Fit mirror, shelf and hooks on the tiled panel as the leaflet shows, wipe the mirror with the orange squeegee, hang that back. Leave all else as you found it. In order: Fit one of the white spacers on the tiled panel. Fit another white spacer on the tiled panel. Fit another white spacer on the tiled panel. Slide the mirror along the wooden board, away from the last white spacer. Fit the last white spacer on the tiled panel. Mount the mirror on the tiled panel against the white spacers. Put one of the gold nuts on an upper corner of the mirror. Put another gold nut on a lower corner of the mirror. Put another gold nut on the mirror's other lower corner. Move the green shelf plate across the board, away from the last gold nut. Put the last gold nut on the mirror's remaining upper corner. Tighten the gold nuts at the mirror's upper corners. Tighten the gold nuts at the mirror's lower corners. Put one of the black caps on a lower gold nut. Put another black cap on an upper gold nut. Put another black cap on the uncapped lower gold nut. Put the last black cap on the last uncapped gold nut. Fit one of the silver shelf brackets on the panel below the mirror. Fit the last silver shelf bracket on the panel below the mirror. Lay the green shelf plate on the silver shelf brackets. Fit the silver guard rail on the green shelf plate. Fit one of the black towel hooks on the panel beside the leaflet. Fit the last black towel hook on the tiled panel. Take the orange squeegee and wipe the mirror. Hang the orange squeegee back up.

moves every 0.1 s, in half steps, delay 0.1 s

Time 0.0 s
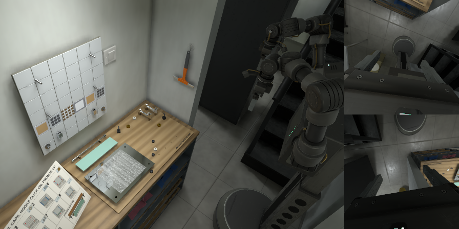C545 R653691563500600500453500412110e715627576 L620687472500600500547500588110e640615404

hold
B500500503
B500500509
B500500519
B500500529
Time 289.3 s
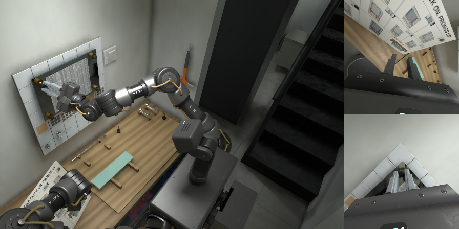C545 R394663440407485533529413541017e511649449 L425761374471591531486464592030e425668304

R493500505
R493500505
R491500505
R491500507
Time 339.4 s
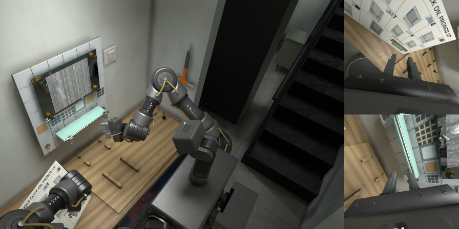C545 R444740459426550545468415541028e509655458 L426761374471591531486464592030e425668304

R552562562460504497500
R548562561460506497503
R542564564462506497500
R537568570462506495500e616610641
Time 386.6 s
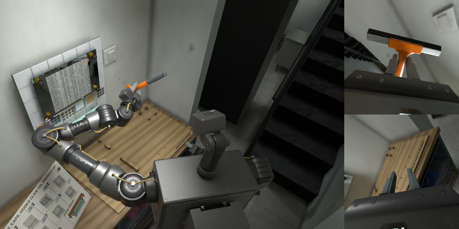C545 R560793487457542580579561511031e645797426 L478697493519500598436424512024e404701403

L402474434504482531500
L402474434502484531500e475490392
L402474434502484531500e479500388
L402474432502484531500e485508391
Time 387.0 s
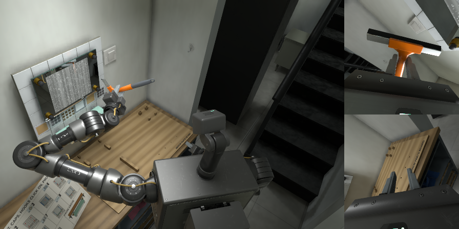C545 R560793487457542580579561511031e645797426 L459691479507500600453412504024e398698382

L404476432500484530500
L404476432498484530500
L404476432498484530500
L404476434498484530500
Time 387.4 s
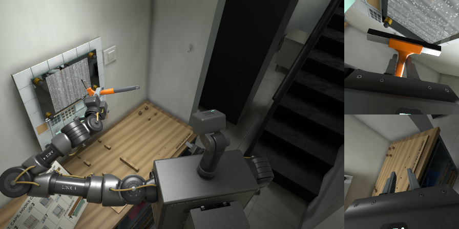C545 R560793487457542580579561511031e645796426 L439686465496501600473404500024e395702359

L406476435498484528500
L417478440496486526500
L430480448497488522500
L449486463498490516500
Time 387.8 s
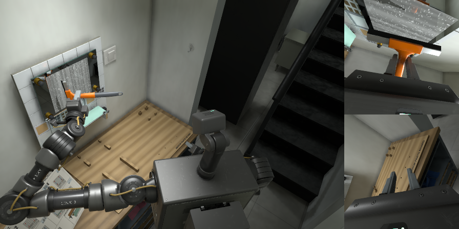C545 R560793487457542580579561511031e645796426 L421682452486501599493400500024e397709341

L465490477499494510500
L481494489499496506500
hold
hold
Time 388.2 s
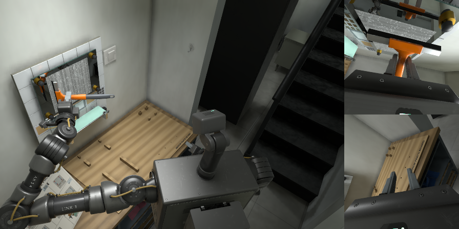C545 R560793487457542580579561511031e645796426 L414680448482501598500400500024e399712335

hold
L500500500
L498500500
L487500506
L474500513
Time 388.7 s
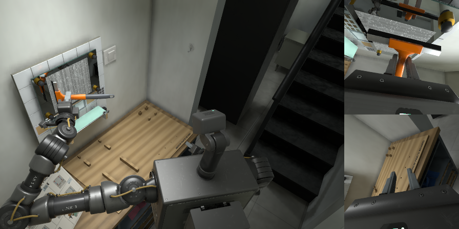C545 R560793487457542580579561511031e645796426 L414680448481500598500400500024e399712335

L463502519
L459502523502500502500
L469500522
L481500520
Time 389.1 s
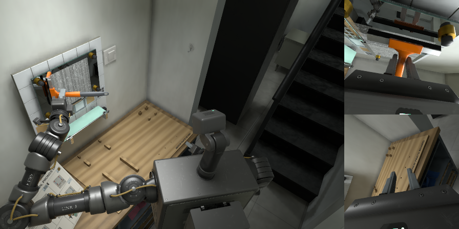C545 R560793487457542580579561511031e645796426 L406681452481500598500400500024e399713335

L502498527
L515498536500500500500
L527500554
L538502564
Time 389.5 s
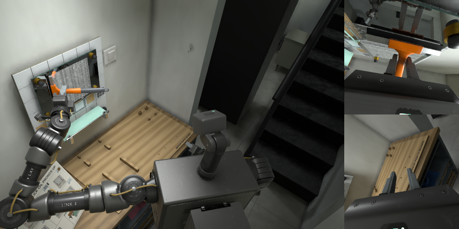C545 R560793487457542580579561511031e645796426 L407680458481500598500400500024e398711339

L547500567
L547500567
L546500565
L544500565e500464571
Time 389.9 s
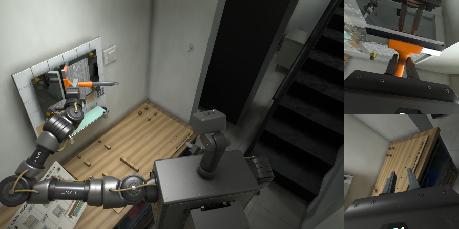C545 R560793487457542580579561511031e645796426 L416680471481500598500400500024e395705353

Re500500498 L544502565e502464571
L542498562
L544500565
L544502565
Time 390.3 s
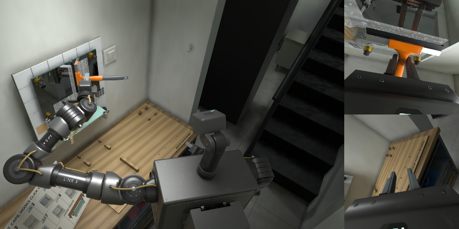C545 R560793487457542580579561511031e645796426 L425680483481500598500400500024e396698368

L544502565
L540500562
L532500549
L522500531
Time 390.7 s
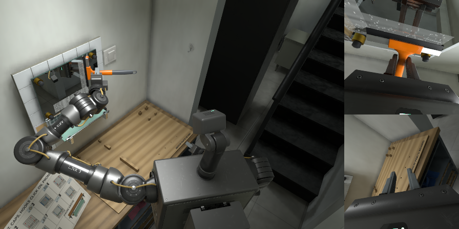C545 R560793487457542580579561511031e645796426 L434680496481500598500400500024e399693384

L510500516
hold
hold
hold
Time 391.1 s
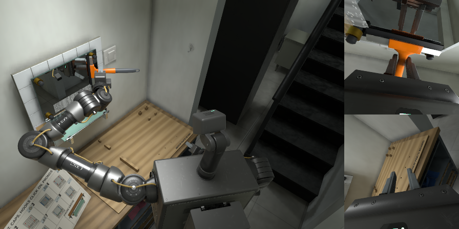C545 R560793487457542580579561511031e645796426 L436680499481500598500400500024e400692389

hold
hold
L505500495
L512500487
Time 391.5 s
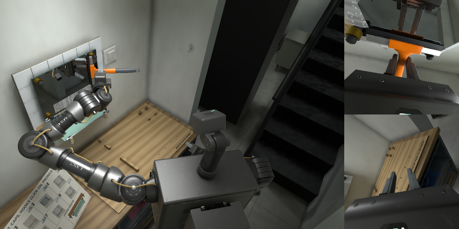C545 R560793487457542580579561511031e645796426 L436680499481500598500400500024e400692389

L526500473
L536500457
L523504435e500474474
L497510419
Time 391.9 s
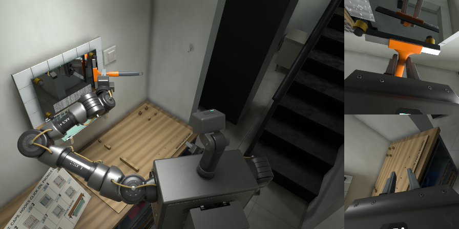C545 R560793488457542580579561511031e645796426 L442681492482500598500400500024e401690389

L464520410
L440526409
L429530412
L431528412
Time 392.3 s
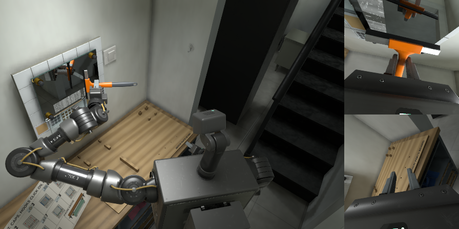C545 R560793487457542580579561511031e645796426 L434685474481500598500400500024e397694372

L436526410
L436526410
L433524418e528576367
L431522432
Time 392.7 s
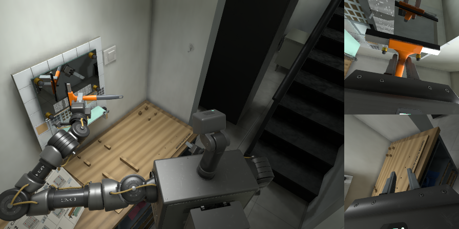C545 R560793487457542580579561511031e645796426 L420691456481500598500400500024e397709343

L434514467
L441508502
L459502523
L474500525
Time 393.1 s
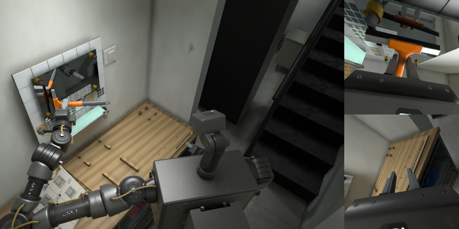C545 R560793487457542580579561511031e645797426 L407693451482500598500400500024e401719328

L493500523
L506498529
L524498548
L538502564
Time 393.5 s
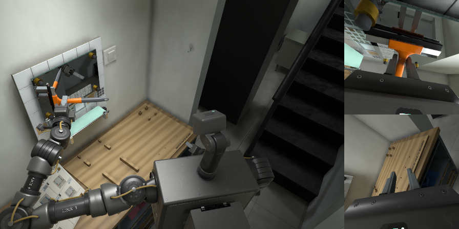C545 R560793487457542580579561511031e645797426 L406693456481499598501400499024e400717331

L547502571
L549502571
L547500567
L545502567
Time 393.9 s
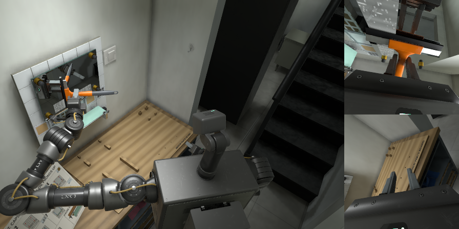C545 R560793487457542580579561511031e645797426 L416693470481499598501400499024e396710346

L543502567
L545502567
L545500567e505464583
Re500498502 L545500567e509466582
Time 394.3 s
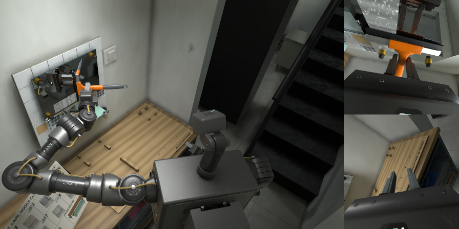C545 R560793487457542580579561511031e645797426 L425693483481499598501400499024e395704363

L543500567
L544502565
L533502551
L523500536
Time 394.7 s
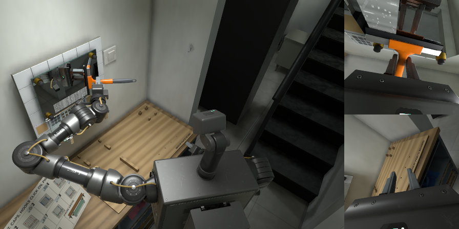C545 R560793487457542580579561511031e645796426 L434693496481499598501400499024e397698380

hold
L503502505
L498502502
hold
